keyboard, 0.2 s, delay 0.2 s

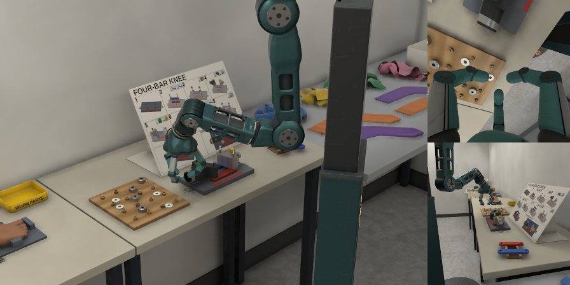R -102 961 1803, 1 100 0, 62 -1 -79, 34, tips 0 -28 137, 21 12 137, -21 12 136. Base. Camera 1052, 0 42 91, 100 1 0

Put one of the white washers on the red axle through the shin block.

> a11 f14 s10 q3 x1
